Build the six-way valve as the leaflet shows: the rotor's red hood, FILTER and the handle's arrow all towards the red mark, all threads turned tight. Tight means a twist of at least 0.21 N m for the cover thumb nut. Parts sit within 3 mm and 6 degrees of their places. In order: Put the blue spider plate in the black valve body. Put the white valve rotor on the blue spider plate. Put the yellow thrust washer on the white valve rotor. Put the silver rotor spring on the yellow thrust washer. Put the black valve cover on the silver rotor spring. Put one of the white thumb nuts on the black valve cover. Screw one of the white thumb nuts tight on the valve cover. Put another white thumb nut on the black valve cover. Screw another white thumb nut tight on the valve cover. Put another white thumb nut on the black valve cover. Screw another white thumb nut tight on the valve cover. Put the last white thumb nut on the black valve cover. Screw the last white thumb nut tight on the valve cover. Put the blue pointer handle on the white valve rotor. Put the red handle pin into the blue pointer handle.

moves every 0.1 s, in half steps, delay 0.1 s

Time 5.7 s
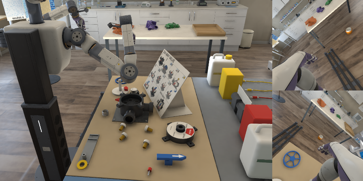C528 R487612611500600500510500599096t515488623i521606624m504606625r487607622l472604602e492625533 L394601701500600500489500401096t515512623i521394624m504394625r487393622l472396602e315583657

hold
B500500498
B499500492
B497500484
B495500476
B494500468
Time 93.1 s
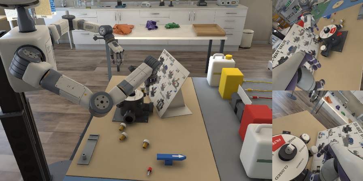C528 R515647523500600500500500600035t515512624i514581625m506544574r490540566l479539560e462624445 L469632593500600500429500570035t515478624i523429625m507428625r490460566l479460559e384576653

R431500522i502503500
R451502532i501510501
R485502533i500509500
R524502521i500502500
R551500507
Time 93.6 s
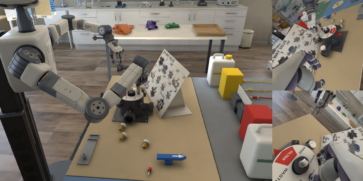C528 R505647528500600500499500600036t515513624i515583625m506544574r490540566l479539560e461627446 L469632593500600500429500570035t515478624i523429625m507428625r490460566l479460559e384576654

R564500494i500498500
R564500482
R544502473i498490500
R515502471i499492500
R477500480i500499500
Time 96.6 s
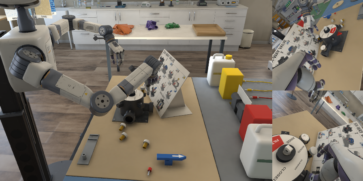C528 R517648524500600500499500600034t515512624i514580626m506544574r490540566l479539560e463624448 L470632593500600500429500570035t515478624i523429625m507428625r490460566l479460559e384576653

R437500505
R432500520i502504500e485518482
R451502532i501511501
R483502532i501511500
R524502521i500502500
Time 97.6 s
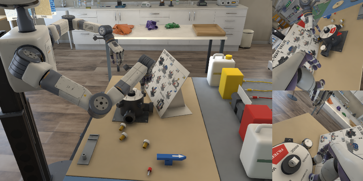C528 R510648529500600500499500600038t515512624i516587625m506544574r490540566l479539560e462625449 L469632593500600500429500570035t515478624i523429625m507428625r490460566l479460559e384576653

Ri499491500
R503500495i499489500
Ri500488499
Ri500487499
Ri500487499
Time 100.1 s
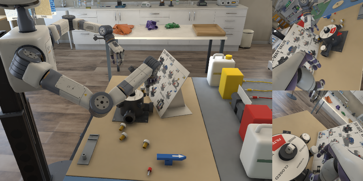C528 R515648523500600500500500600034t515512624i513579625m506544574r490540566l479539560e462625445 L469632593500600500429500570035t515478624i523429625m507428625r490460566l479460559e384576653

R432502520i502505500
R451502532i501511501
R485502533i501510500
R524500521i500502500
R551502507i500499500
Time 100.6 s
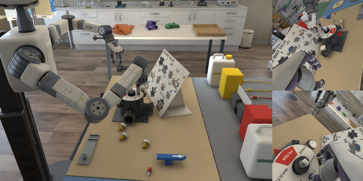C528 R505648528500600500499500600036t515513624i516584625m506544574r490540566l479539560e461627446 L469632593500600500429500570035t515478624i523429625m507428625r490460566l479460559e384576653

R562500493
R564500482i498496500
R544502473i498490500
R515502471i499491500
R477500480i500498500
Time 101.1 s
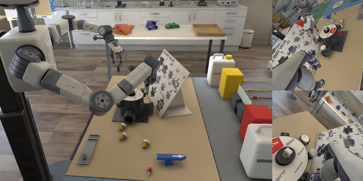C528 R518648525500600500499500600035t515512624i515581625m506544574r490540566l479539560e463623449 L469632593500600500429500570035t515478624i523429625m507428625r490460566l479460559e384576653

R450498491i501501500
R437500505
R432502520i502505500
R451504532i501511501
R486502531i500509501
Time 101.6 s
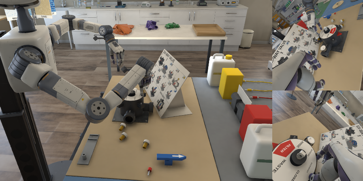C528 R505648525500600500500500600034t515513624i515579625m506544574r490540566l479539560e459628444 L469632592500600500429500570035t515478624i523429625m507428625r490460566l479460559e384576653

R524500521i500502500
R551500507i500499500
R562500493
R564500482i498496500
R544502473i498490500
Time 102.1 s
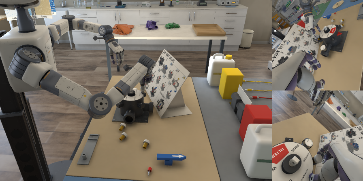C528 R514648528500600500499500600039t515512624i516589625m506544574r490540566l479539560e463623450 L469632593500600500429500570035t515478624i523429625m507428625r490460566l479460559e384576653

R515502471i499491500
R477500480i500498500
R450498491i500501500
R437500505
R432502520i502505500
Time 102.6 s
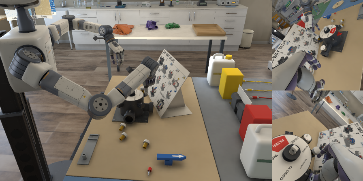C528 R513648522501600500500500600031t515513624i514574625m506544574r490540566l479539560e461626444 L470632593500600500429500570035t515478624i523429625m507428625r490460566l479460559e384576653

R451502532i501511501
R485502533i501510500
R523502523i500502500
R551502507i500499500
R562500493
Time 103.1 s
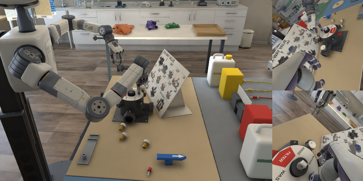C528 R508648529500600500499500600036t515513624i516584625m506544574r490540566l479539560e461626448 L469632593500600500429500570035t515478624i523429625m507428625r490460566l479460559e384576653

R562500481i498496500
R544500473i498491500
R515500471i499491500
R478500478i500498500
R450500491i501501500
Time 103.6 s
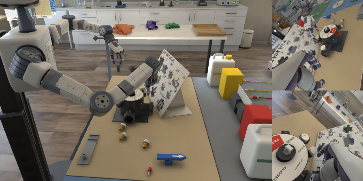C528 R517648524500600500499500600034t515512624i514579625m506544574r490540566l479539560e463624447 L470632593500600500429500570035t515478624i523429625m507428625r490460566l479460559e384576653

R437500505e481520470
R432502520
R451502532i501511501
R485502533i500509501
R524500521i500502500
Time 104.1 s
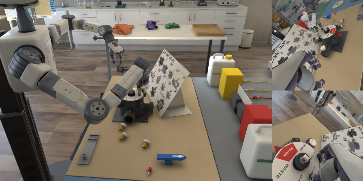C528 R504648527500600500499500600035t515513624i515582625m506544574r490540566l479539560e460627445 L469632593500600500429500570035t515478624i523429625m507428625r490460566l479460559e384576653

R546502509i500499500
R537500501
Ri498496500
Ri498493500
Ri498492500
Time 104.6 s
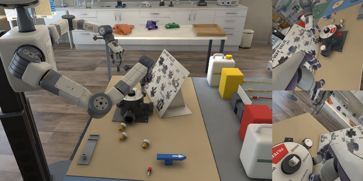C528 R511648529500600500499500600038t515512624i516587626m506544574r490540566l479539560e462625449 L469632593500600500429500570035t515478624i523429625m507428625r490460566l479460559e384576653

Ri498490499
Ri499489499
Ri499488499
Ri500488500
R503502499500480500500i500487500
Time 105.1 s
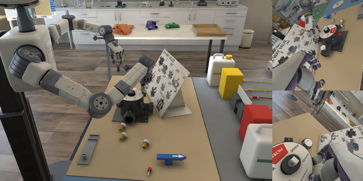C528 R511648530500600500499500600038t515512624i514586625m506544574r490540566l479539560e462625449 L469632593500600500429500570035t515478624i523429625m507428625r490460566l479460559e384576653

R503502511500444500500i500487499
R503502518498424499500i501486499
R500502519500426500500
R498500515500442500500t500510500i501500501
R496500511500458500500t500507500i501495500m500500499l500500499
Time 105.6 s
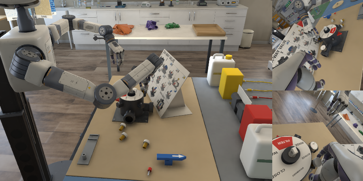C528 R511649533500600500452500587031t515513624i515574625m506544574r490540566l479539560e468616463 L469632593500600500429500570035t515478624i523429625m507428625r490460566l479460559e384576653

R498500508500470500500t501519497i502484497m500500497r500500497l500500497
R500500504500482500500t502528492i504469491l501500497
R501500503500490500500t500503500i500498501m500500501r500500501l500500501
Rt500500501i500501501
Rt500513497i501489497m499500500r500501500l501500500
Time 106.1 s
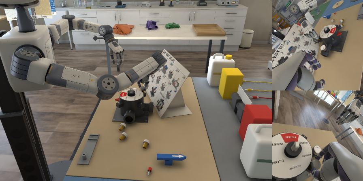C528 R511649535500600500435500576014t516526624i516566625m506543573r490540565l479539558e469612468 L469632593500600500429500570035t515478624i523429625m507428625r490460566l479460559e384576653

Rt501526492i503476491m500500497r500500497l501500497
Rt502528489i504473489
Rt502530489i505471488m500500497r500500497l500500497
Rm500500497r500500497
Rm500500497l500500498
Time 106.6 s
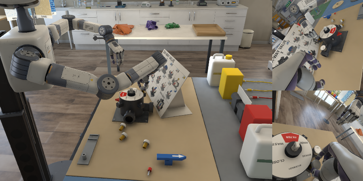C528 R511649534500600500435500576012t516528624i516565624m506544570r490540562l479539556e469612468 L469632593500600500429500570035t515478624i523429625m507428625r490460566l479460559e384576653

Rm500500497r500500497l500501498
R502502501500504500500
R502502501500518500500m500500497r500501497l500501498
R502502501500532500500
R502500501500540500500
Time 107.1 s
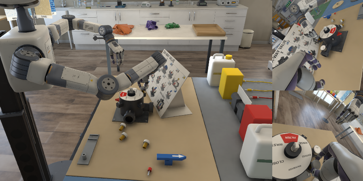C528 R511649535500600500441500581012t516527624i515564624m506544565r490541558l479541553e468615465 L469632593500600500429500570035t515478624i523429625m507428625r490460566l479460559e384576653

R502500501500542500500m500501498r499501499l500501499
R502502501500542500500
R502502501500542500500
R502500501500542500500t502530488r500502499
R502500501500542500500
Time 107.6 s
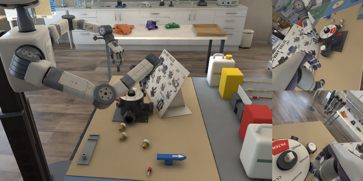C528 R511649535500600499474501597012t515527624i515564624m506545563r490542557l478542551e465621457 L469632593500600500429500570035t515478624i523429625m507428625r490460566l479460559e384576653

R502500501502542501500
R502500501502542501500
R502500501500542500500
R504500500500542500500e490512478
R504500500500542500500
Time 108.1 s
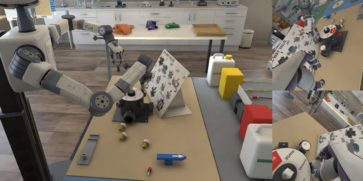C528 R510649535499600500511500599012t513527624i516564624m506545563r490543556l478542551e462626451 L469632593500600500429500570035t515478624i523429625m507428625r490460566l479460559e384576653

R503500499500542500500
R503500499500542500500
R504500500498544499500t507530488
R504500500498544499500
R504500498498542499500
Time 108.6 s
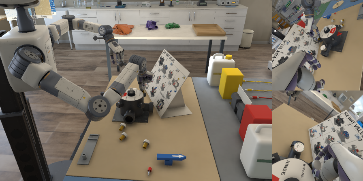C528 R510649535499600500547500588012t511527624i516564624m506545563r490543556l478542551e459629449 L469632593500600500429500570035t515478624i523429625m507428625r490460566l479460559e384576653

R504500498500542500500
R504500498500542500500t510531488
R504500498498544499500
R504500498498542499500
R502500497498532499500
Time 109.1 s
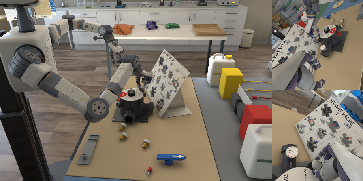C528 R511649535500600500575500566012t509527623i517564624m506545563r490543556l478542551e457632452 L469632593500600500429500570035t515478624i523429625m507428625r490460566l479460559e384576653

R502500497499522502500t513531488i503473489
R502500497499518502500
R502500497500516500500t516531488
R501500498498514499500i499473488
R500502500497516501500
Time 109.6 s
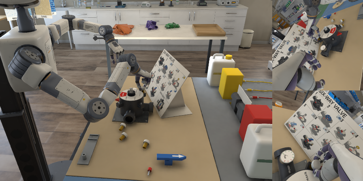C528 R511649535500600501586500552011t509528623i523563625m506545563r490543556l478542551e457634454 L469632593500600500429500570035t515478624i523429625m507428625r490460566l479460559e384576653

R500502500497526501500t517531488i499472487
R502502497499536502500i502473488
R502502497500532500500
R501502494500522500500
R501502498500516500500
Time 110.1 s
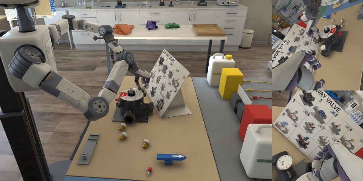C528 R511649535500600501595500532011t513528624i521563625m506545563r490543556l478542551e456635458 L469632593500600500429500570035t515478624i523429625m507428625r490460566l479460559e384576653

R501502498497516501500t515531487i499472487
R501502498497516501500
R502502497499516502500
R503502490499516502500t494519492i502474488e506494501
R494500487499516502500t491501501i503479490e508490498
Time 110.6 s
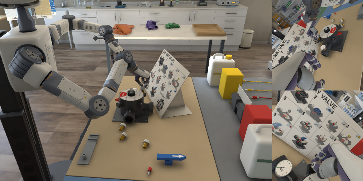C528 R512649537500600501598500519000t528555613i518557623m506545563r490543556l478542551e456634461 L470632594500600500428500570035t515478624i523429625m507428625r490460566l479460559e384576654

R489498487498514499500t491502501i503477489e509488496
R491498488497514501500e506490497
Re505494496
R492500486499504502500t493502499i504476488
hold
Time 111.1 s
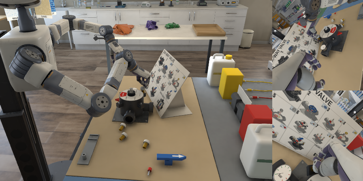C528 R512649537500600501600500510000t526556615i518557624m506545563r490543556l478542551e458632462 L470632594500600500429500570035t515478624i523429625m507428625r490460566l479460559e384576653

R496496495500500500500
hold
Rt493504498i504475488
Rt494505498
Ri504476488
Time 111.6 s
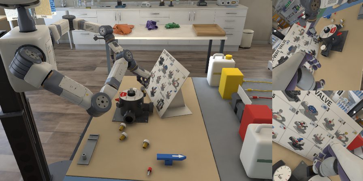C528 R512649537500600501600500509000t526555615i517555624m506545563r490543556l478542551e458632462 L470632593500600500429500570035t515478624i523429625m507428625r490460566l479460559e384576653

R494498494t493504498i503477489m500501499r500500499l500500499
Rt492497501i501484494m500501498r500501498l500501498
Rt491490504i499492498m500501497
Rt491482506i499501501r500501498l500501498
R493494491t493484505i499503502m500501500r499501499l500500499
R495482492t493481505i498508502m500500503r500499501l501498502
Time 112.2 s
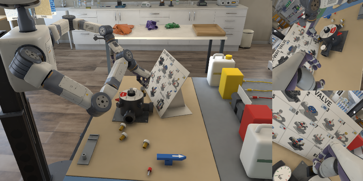C528 R512648537501600502600499509000t524548617i516556625m507546560r490544554l478543549e458632462 L469632593500600500429500570035t515478624i523429625m507428625r490460566l479460559e384576653

R496474491500494500500t493476505i498516502m500498509r500498506l501497505e518476485
R496480491500480500500t492476504i498520501m500498509r500497511l501497507e519472467
R497490494500460500500t495481502i499515500r500498507l501498508e513480454
R496500495499436502500
R496500495497418501500t499495501m500500502r500500502
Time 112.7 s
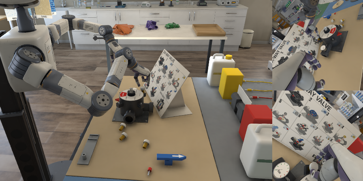C528 R511644536500600501596499528028t516518623i514578628m507544569r490541563l479539557e461627454 L469632593500600500429500570035t515478624i523429625m507428625r490460566l479460559e384576653

R494498494498412499500m500500502
R494496494501418498500i501500499m500500502r500500502l500500501
R496498495503438499500m500500502r500500502
R499498497502460501500i501499499m500500502
R500500500500480500500t500501500m500500502
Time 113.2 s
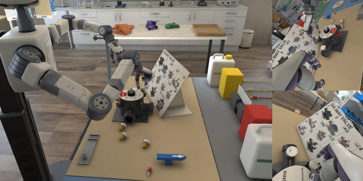C528 R510644534500600500559500580031t515515624i515579626m507544572r490541566l479539559e462624445 L469632593500600500429500570035t515478624i523429625m507428625r490460566l479460559e384576653

R500498500
Ri500499499
hold
hold
hold
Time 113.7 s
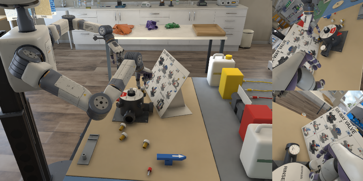C528 R510644534500600500555500583030t516516624i515577625m507544574r490541566l479539560e462624445 L469632593500600500429500570035t515478624i523429625m507428625r490460566l479460559e384576653

hold
R499502502
hold
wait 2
R503516502
R507530504502500501500
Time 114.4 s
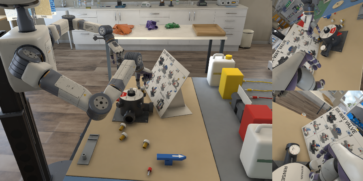C528 R510645534501600500555500583030t516516624i515577625m507544574r490541566l479539560e462624445 L469632593500600500429500570035t515478624i523429625m507428625r490460566l479460559e384576653

R505526503
hold
hold
Rt499504500i500495500 L500500500
hold
hold
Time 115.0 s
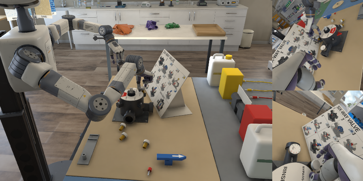C528 R511648535500600501555500583027t515518624i515575625m507544574r490541566l479539560e461625446 L469632593500600500429500570035t515478624i523429625m507428625r490460566l479460559e384576653

Rt500504500i500496500
Ri500496500
Ri500496500
Rt500503500i500496500
Rt500503500i500496500
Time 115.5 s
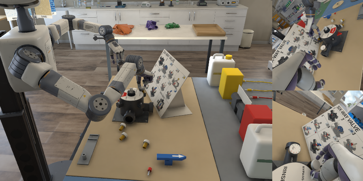C528 R511648535500600500555500583019t515522624i515569625m507544574r490541566l479539560e461625446 L469632593500600500429500570035t515478624i523429625m507428625r490460566l479460559e384576653

Rt500503500i500496500
Rt500503500i500495500
Rt500504500i500501500
Rt501505499i501494498
Rt502517496i503482494m500500498r500500497l500501498
Rt503528490i505471488m500500497l501500497
Rt503530489i505469487m500500497r500500497l501501497
Rt503531488m500500497r500500497l501501497
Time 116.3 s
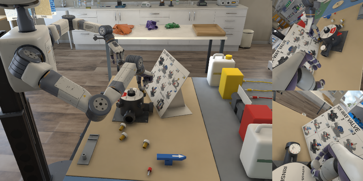C528 R511648535500600500555500583013t515527624i515564625m507544572r490541564l479539557e461625446 L469632593500600500429500570035t515478624i523429625m507428625r490460566l479460559e384576653

Ri506470487m500500497r500500497
Rm500500497r500500497l500500498
Rm500500497r500500497l500500498
hold
R500500500499508502500m500500497r500501497l500501498
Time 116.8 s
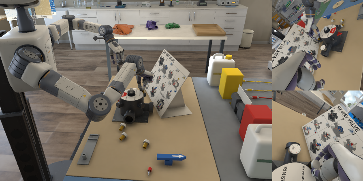C528 R511648535500600500555500584012t515527624i515564625m507544567r490541559l479540554e461625446 L469632593500600500429500570035t515478624i523429625m507428625r490460566l479460559e384576653

R500500500499524502500
R500500500500538500500m500500497l500501498
R500500500500542500500
R503500499500542500500t507530489m500501498r499501499l500501499
R504500498500542500500
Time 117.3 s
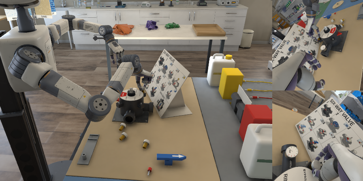C528 R511648535499600501574500567012t510528624i515564625m507544564r490541557l478541551e460628448 L469632593500600500429500570035t515478624i523429625m507428625r490460566l479460559e384576653

R502500497498544499500t511530488
R503500495498544499500
R502500497498538499500t514531488r500501499
R501500494499528502500t517531488
R500500496499520502500
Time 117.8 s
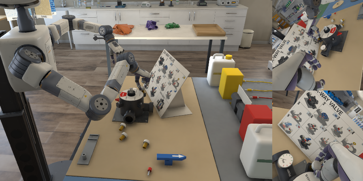C528 R511648536500600501592499538012t505527623i516562625m507545563r490543556l478542551e459630454 L469632593500600500429500570035t515478624i523429625m507428625r490460566l479460559e384576653

R500500493497516501500t520531488i505473488
R499500497500494500500
hold
Rt521532488
hold
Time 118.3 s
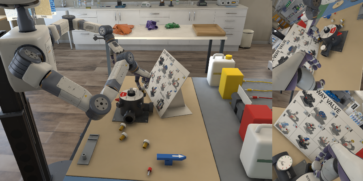C528 R511648536500600502593499537012t506527623i515563625m507545563r490543556l478542551e459630453 L469632593500600500429500570035t515478624i523429625m507428625r490460566l479460559e384576653

L500500500
R500500500500500500500t521533487i505474489
hold
Rt522533486
hold
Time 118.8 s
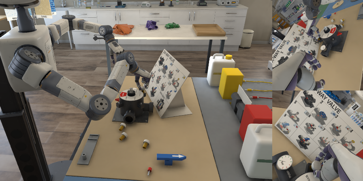C528 R511648536500600502592499538012t507527623i515562625m507545563r490543556l478542551e459630453 L469632593500600500429500570035t515478624i523429625m507428625r490460566l479460559e384576653

Rt513522494i502483494 L502500501
Rt503505499i500496499
Rt500499500i500501500
Rt501497500i500504500
Rt502494500i500507500m500500501r500500501l500500501
Rt506491500i500512500m500499505r500498504l501498503
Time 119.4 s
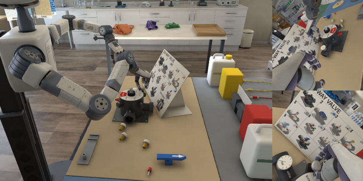C528 R511648536500600502593500538018t507523623i515567625m507545563r490543556l478542551e459630453 L470632593500600500429500570035t515478624i523429625m507428625r490460566l479460559e384576653

Rt507493501i500509501m500498507r500499503l501497504
Rt506497501m499498508r500498506l500499503
R500496500t503501501m499500506r500499505l500499502
R500484500500502500500m499500504r500500504l500500502
R500472500t501501500r500500502
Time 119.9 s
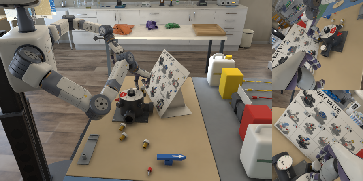C528 R511647536500600502593500537027t514518624i515576626m506543573r490540563l478539556e460629454 L470632593500600500429500570035t515478624i523429625m507428625r490460566l479460559e384576653

R498470499m500500502r500500502l500500502
R498476499r500500502
Rr500500502l501500502
R502496501
hold
